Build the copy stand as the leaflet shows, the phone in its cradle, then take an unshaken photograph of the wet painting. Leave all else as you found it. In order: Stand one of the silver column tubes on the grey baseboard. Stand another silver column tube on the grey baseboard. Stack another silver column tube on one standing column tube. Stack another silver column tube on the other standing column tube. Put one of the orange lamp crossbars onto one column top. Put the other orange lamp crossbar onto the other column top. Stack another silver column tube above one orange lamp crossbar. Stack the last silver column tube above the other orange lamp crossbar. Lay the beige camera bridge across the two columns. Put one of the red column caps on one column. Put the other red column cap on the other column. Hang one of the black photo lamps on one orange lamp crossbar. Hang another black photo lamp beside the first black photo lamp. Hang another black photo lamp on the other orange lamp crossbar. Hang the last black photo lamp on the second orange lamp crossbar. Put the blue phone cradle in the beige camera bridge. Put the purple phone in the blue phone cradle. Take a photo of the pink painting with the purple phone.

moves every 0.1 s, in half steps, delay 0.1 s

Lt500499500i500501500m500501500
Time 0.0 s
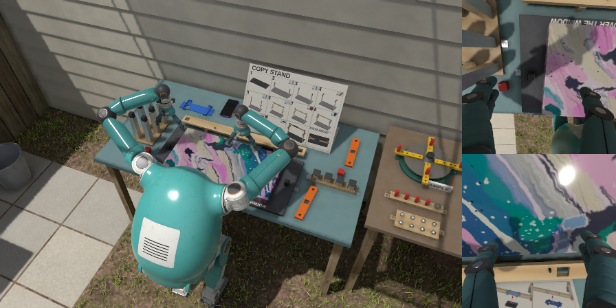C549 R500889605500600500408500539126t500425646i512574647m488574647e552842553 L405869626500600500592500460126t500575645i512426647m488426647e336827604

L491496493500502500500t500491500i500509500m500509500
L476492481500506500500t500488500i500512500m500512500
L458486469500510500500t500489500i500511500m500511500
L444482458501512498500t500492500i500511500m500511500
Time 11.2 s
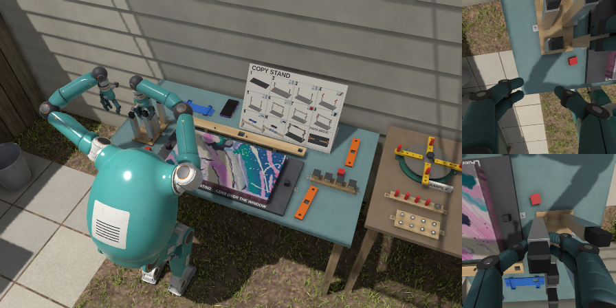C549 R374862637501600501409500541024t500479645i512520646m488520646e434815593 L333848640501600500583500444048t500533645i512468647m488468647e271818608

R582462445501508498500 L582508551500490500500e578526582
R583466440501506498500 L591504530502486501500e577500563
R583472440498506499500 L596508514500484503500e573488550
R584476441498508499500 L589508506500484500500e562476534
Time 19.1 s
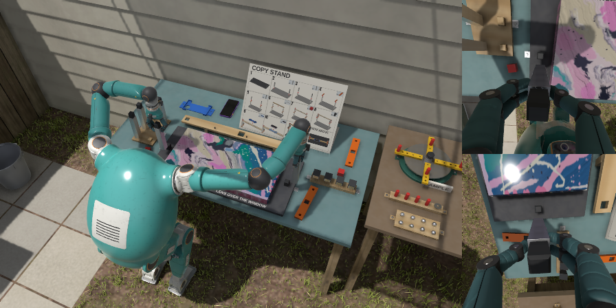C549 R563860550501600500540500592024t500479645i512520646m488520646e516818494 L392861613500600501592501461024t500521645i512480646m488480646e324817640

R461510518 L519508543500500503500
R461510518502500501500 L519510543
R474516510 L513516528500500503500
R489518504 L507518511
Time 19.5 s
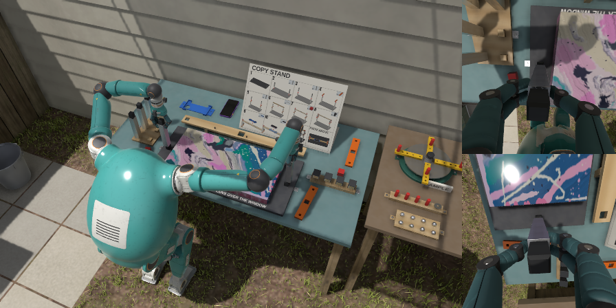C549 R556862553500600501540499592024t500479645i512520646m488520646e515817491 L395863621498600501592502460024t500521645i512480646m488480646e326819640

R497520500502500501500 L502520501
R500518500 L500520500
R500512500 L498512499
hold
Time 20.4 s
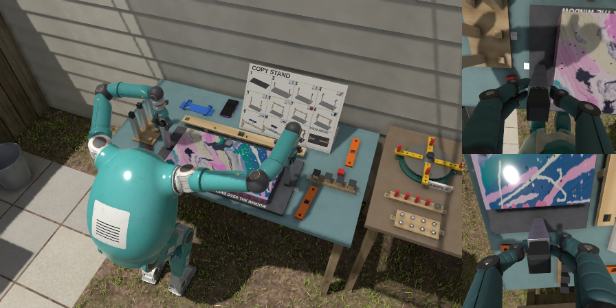C549 R555868553500600502540499592024t500479645i512520646m488520646e514817490 L396869622498600501592502460024t500521645i512480646m488480646e326822641

R500526500 L500528500
R500516500 L500516500
hold
hold
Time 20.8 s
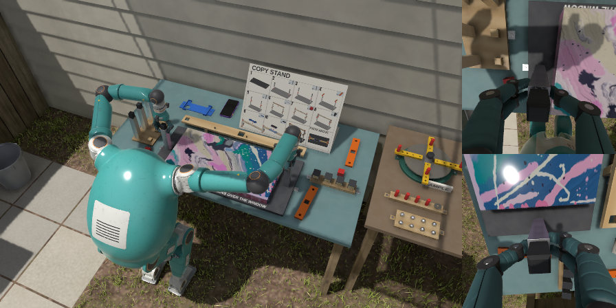C549 R555873553500600502540498592024t500479645i512520646m488520646e514818490 L396873622498600501592502460024t500521645i512480646m488480646e326824642

hold
Rt500513496i500489497m500489497 Lt500486495i500511496m500511496
Rt500501500i500499500m500499500 Lt500501500i500501500m500501500
Rt500499500i500501500m500501500 Lt500502500i500499500m500499500
Rt500497500i500503500m500503500 Lt500503500i500498500m500498500
Rt500497500i500503500m500503500 Lt500503500i500496500m500496500
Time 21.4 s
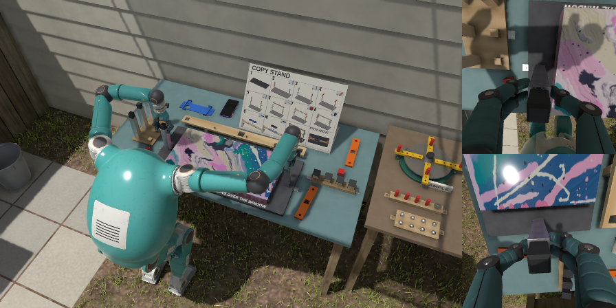C549 R555873554500600502540498592027t500478645i512522647m488522647e514818490 L396874622498600501592502460027t500523645i512479646m488479646e326824642

Rt500492500i500508500m500508500 L500502500t500507500i500491500m500491500
Rt500491500i500509500m500509500 Lt500509500i500491500m500491500
R500500500i500507500m500507500 Lt500507500i500493500
hold
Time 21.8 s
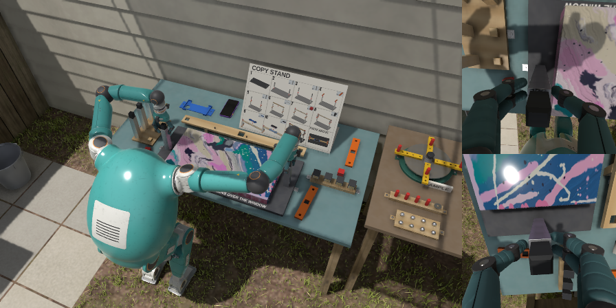C549 R555874553500600502540499592037t500473645i512527647m488527647e514818490 L396874622498600501592502460037t500528645i512473647m488473647e326825642

hold
hold
hold
hold
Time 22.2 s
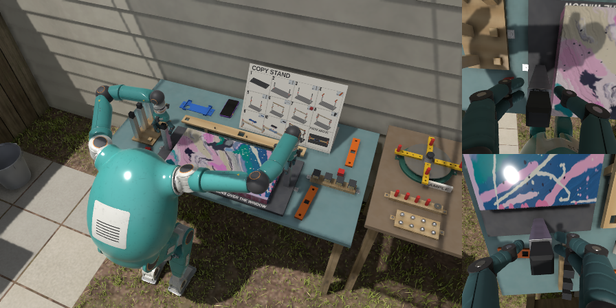C549 R555874553500600501540499592047t500467645i512532647m488532647e514818490 L396874622498600501592502460047t500533645i512468647m488468646e326825642

hold
R500488500 L500488500
R500468500 L500466500
R498444499 L500442500
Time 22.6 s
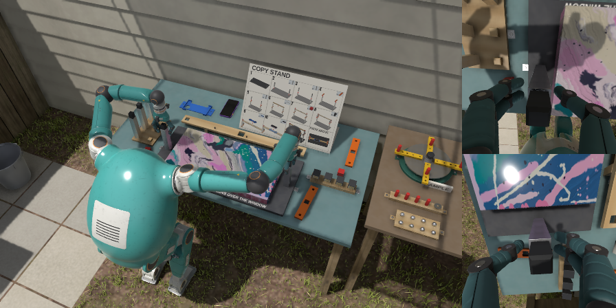C549 R555873553500600501540499592047t500467645i512532647m488532647e514818490 L396874622498600501592502460048t500533645i512468647m488468646e326824642

R496426499500498500500 L499426502e500458490
R479424507498488499500 L486420512502500497500
R451434517497474500500 L465424528508500493500
R425446525497460500500 L450440537509498492500
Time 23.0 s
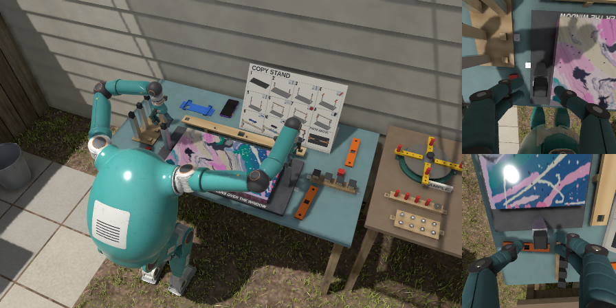C549 R554861554500600502538498592047t500467645i512532647m488532647e515818491 L396861623498600501592502460048t500533645i512468647m488468646e325817640

R409458525498454499500 L447460535508498493500
R402470522498452496500 L441476533507500495500
R400480518498452496500 L427486534507502498500
R398488517501452496500 L414492539506502499500
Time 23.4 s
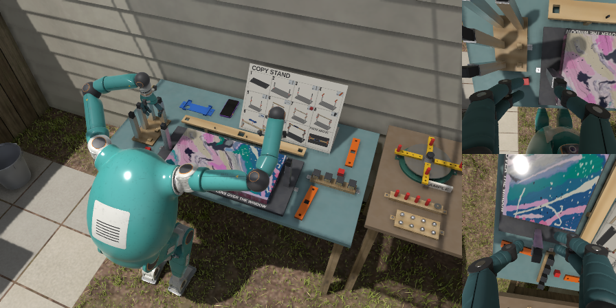C549 R535849559502600500505500600047t500467645i512532647m488532647e514817491 L384849631504600508592499461048t500533645i512468647m488468646e312815636

R396494515501452496500 L407500541504502498500e407506457
R396498515502450497500 L407508541503504500500e407506450
R398502517501450498500 L414514539
R406504516501456498500 L426518539496502502500
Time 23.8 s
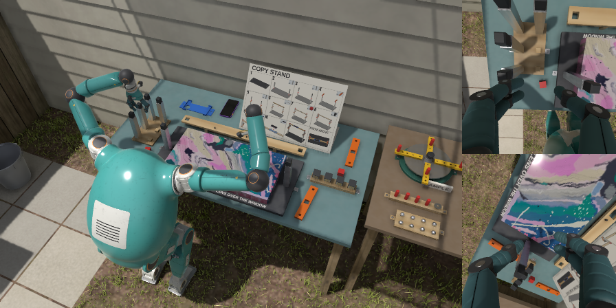C549 R516848562505600501474500597047t500467645i512532647m488532647e514816491 L367849638506599511591499459048t500533645i512468647m488468646e292816628

R422506512501462498500 L440522534492500504500
R429508513501466498500 L454524530488498506500
R429510513501466498500 L466526524485496509500
R435510512503468500500 L478520516487496507500
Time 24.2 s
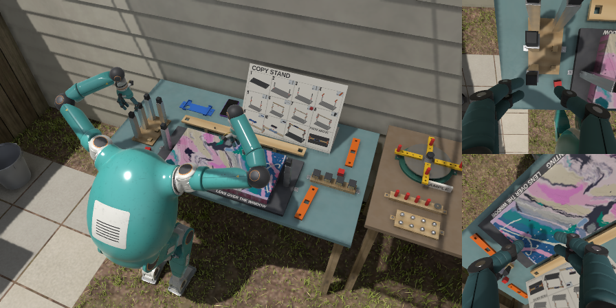C549 R495849565507600505443500582047t500467645i512532647m488532647e516816496 L351853646503600506591499459048t500533645i512468647m488468646e282818621

R446508511503472500500 L489510507
R467506507500482500500 L499502502
R485502503
R497500500
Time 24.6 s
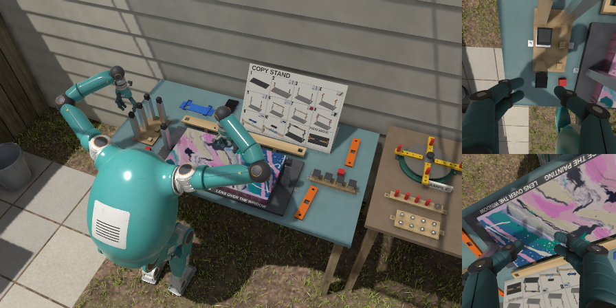C549 R484851567507599507427500569047t500467645i512532647m488532647e517816502 L348856648500600500592500460048t500533645i512468647m488468646e282819621

hold
hold
hold
L501522498
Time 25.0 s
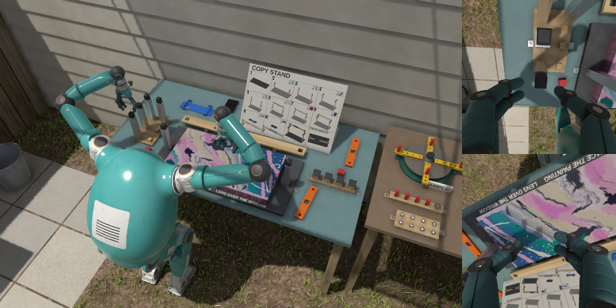C549 R483851567507600507427500569047t500467645i512532647m488532647e517816503 L348856648500600500592500460048t500533645i512468647m488468646e282819622

L501546498
L501562498
L503566500
L503560500
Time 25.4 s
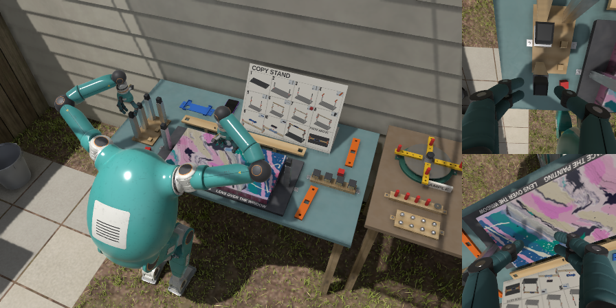C549 R483851567506600507427500569047t500467645i512532647m488532647e517816503 L349864648500600500592500460048t500533645i512468647m488468646e281821621

L502546501
L500526500
hold
hold
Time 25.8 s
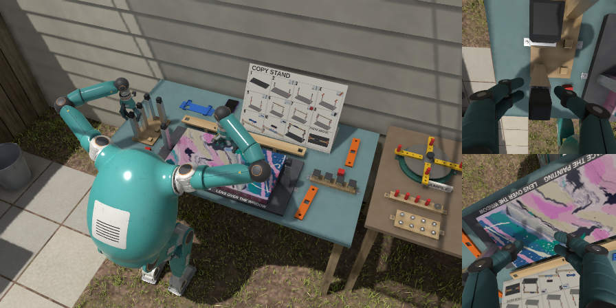C549 R483851567506600507427500569047t500467645i512532647m488532647e517816503 L349874648500600500592500460048t500533645i512468647m488468646e280823621

hold
Lt500496500i500505500m500505500
hold
Lt500496500i500505500
Lt500496500i500505500m500505500
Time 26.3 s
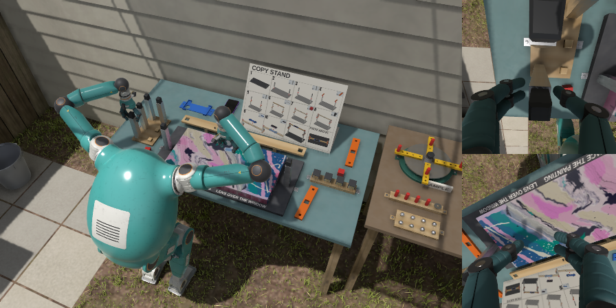C549 R483851567507600507427500569047t500467645i512532647m488532647e517816503 L349874648500600500592500460042t500530645i512471647m488471646e280823621

Lt500496500i500505500m500505500
Lt500496500i500505500
Lt500496500i500505500m500505500
Lt500496500i500505500m500505500
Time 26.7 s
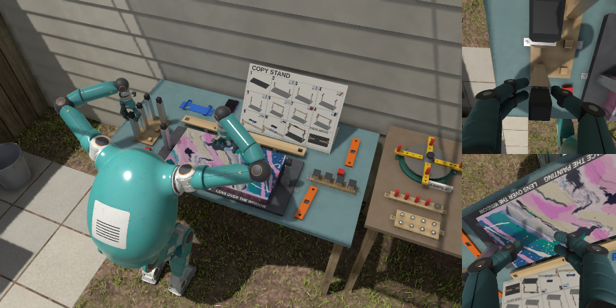C549 R483851567507600507427500569047t500467645i512532647m488532647e517816503 L349874648500600500592500460034t500527645i512476646m488476646e280823621

Lt500496500i500505500
Lt500501500i500501500m500500501
Lt500490497i500507498m500507498
Lt500480492i500515494m500515494
Lt500472487i500521491m500521491
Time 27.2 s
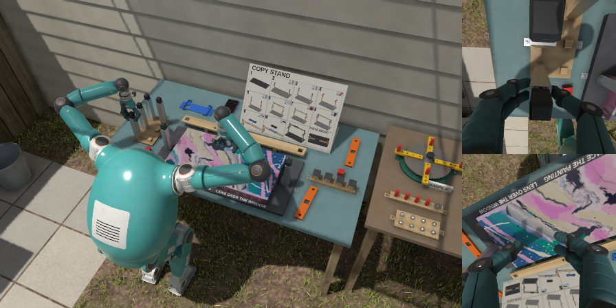C549 R483851567507600507427500569047t500467645i512532647m488532647e517816503 L349874648500600500592500460026t500523645i512480647m488480647e280823621

Lt500474488
L500488500i500521492m500521492
L500466500
L512448491502498501500
L534440476503492500500e525484517
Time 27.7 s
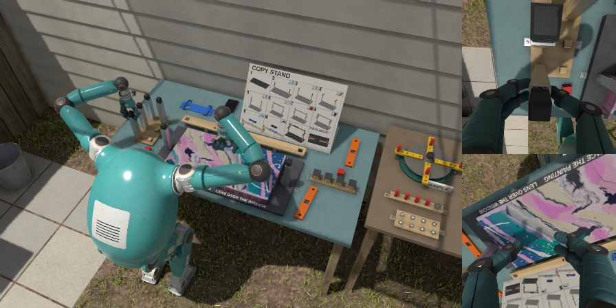C549 R483851567507600507427500569047t500467645i512532647m488532647e517816503 L349871648500600500592500460024t500522644i512481646m488481646e280823621

L553442458501492498500e540482526
L563446443e547484531
L565450434497500500500e558484536
R500500500 L563448433496504502500e562478534
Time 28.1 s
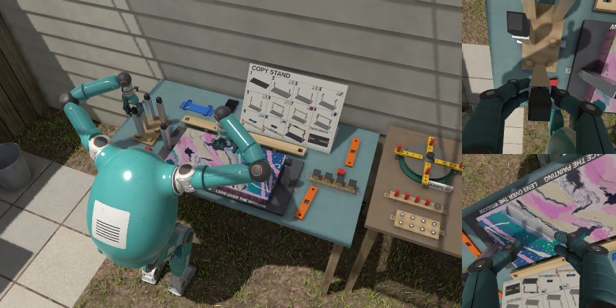C549 R483851567507600507427500569047t500467645i512532647m488532647e517816503 L359859640501600501593500464024t500522644i512481646m488481646e288819626

L559444434496506502500
L558440436497506500500
L553432440497506500500e567456515
L549426444e564442502
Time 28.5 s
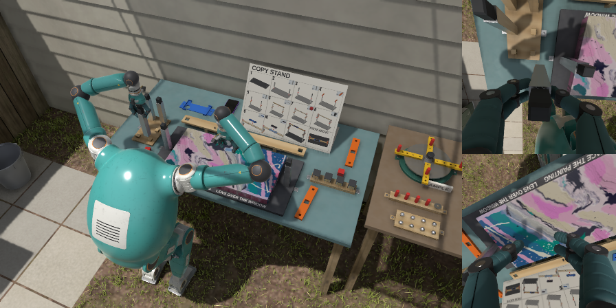C549 R483851567507600507427500569047t500467645i512532647m488532647e517816503 L372847626499600499592500461024t500522644i512481646m488481646e302814632

L545424452501502498500e559444496
L542424462e556452493
L538432474501500498500
L539444482501498498500
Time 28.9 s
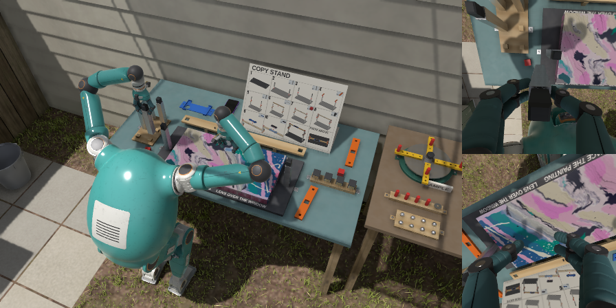C549 R483851567507600507427500569047t500467645i512532647m488532647e517816503 L380833616500600499591500459024t500522644i512481646m488481646e315803632

L540458488
L539470492500498500500
L528482497
L511492499
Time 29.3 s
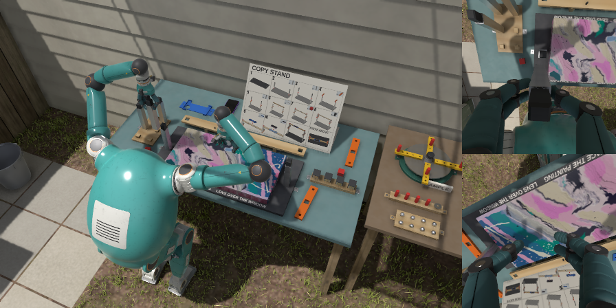C549 R483851567507600507427500569047t500467645i512532647m488532647e517816503 L390822613500600500592500460024t500522644i512481646m488481646e326797631

hold
hold
hold
hold
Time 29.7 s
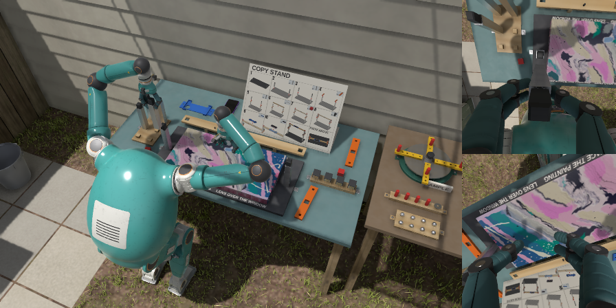C549 R483851567507600507427500569047t500467645i512532647m488532647e517816503 L391821612500600500592500460024t500522644i512481646m488481646e328796631

L509502517
L517504534
L521508544500500503500e508496499
L519510543e504490495
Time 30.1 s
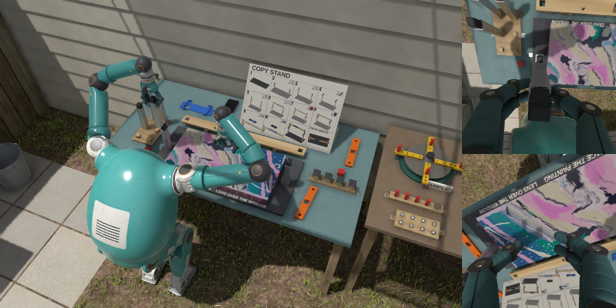C549 R483851567507600507427500569047t500467645i512532647m488532647e517816503 L394821617500600500592500460024t500522644i512481646m488481646e329797632

L512512527e500496497
L506518512
L502520504501498498500
L500520500
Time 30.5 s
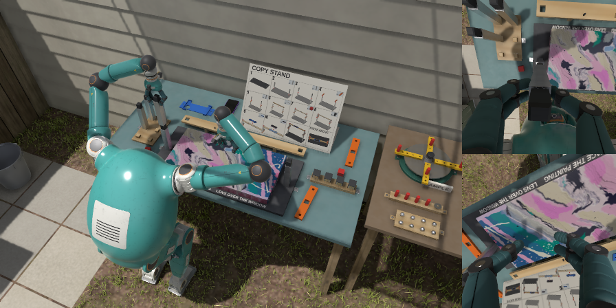C549 R483851567507600507427500569047t500467645i512532647m488532647e517816503 L396825622499600500592501460024t500522644i512481646m488481646e329796631

L498512499
L500504500
hold
hold
L500514500
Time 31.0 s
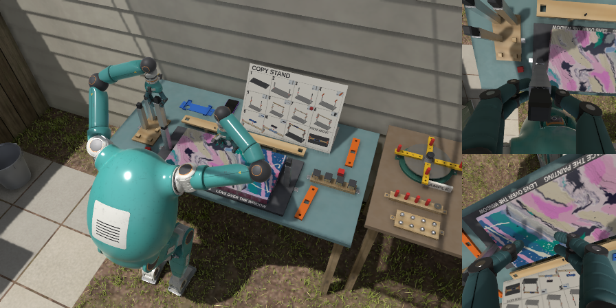C549 R483851567507600507427500569047t500467645i512532647m488532647e517816503 L396827622499600500592501461024t500522644i512481646m488481646e328798632

L500526500
L499532502
L500528500
L500516500
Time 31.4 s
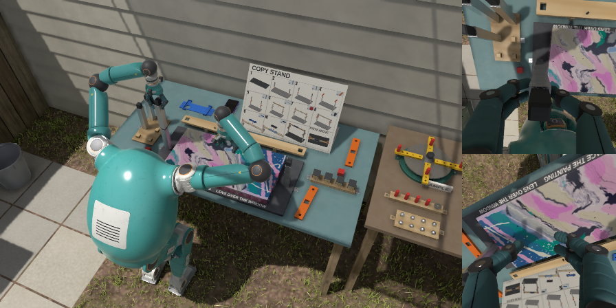C549 R483851567507600507427500569047t500467645i512532647m488532647e517816503 L396832622499600500592501461024t500522644i512481646m488481646e328800633

hold
hold
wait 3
Rt500495500i500505500m500505500 Lt500482494i500515495m500515495
Rt500494500i500506500m500506500 Lt500495499i500505499m500505499
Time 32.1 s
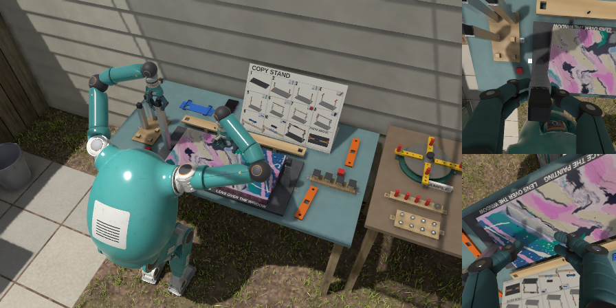C549 R483851567507600507427500569047t500467645i512532647m488532647e517816503 L396833622500600501592501461024t500522644i512481646m488481646e327800633

Lt500501500i500499500m500499500
Lt500502500i500498500m500498500
Lt500503500i500497500m500497500
Lt500504500i500495500m500495500
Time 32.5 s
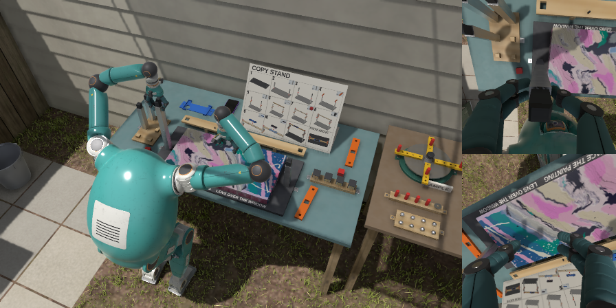C549 R483851567507600507427500569058t500462645i512537647m488537647e517816503 L396833622500600500592501461028t500524645i512479646m488479646e327800633

Lt500510500i500489500m500490500
Lt500507500i500491500m500491500
L500500500
hold
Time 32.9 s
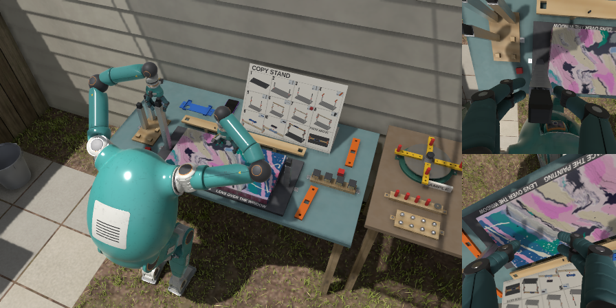C549 R483851567507600507427500569059t500461645i512537647m488537647e517816503 L396834622499600500592501461046t500532645i512470647m488470647e327801633

hold
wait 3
R506498499500502500500 L500494500
R522494494500512500500 L500474500
R544492489500524500500 L501450498
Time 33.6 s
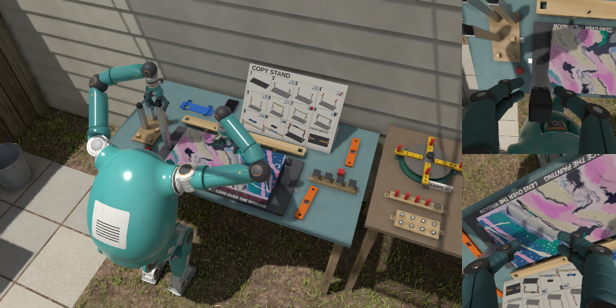C549 R484850567507600507428500570059t500461645i512537647m488537647e517816503 L396833623499600500592501461047t500533645i512468647m488468647e327801633

R570488482501538498500 L501428498
R587484474501546498500 L498420506499502502500e514462478
R585486470500550500500e487504455 L492428527493504502500e502454471
R576488471500548500500 L483448548492502501500e489454469
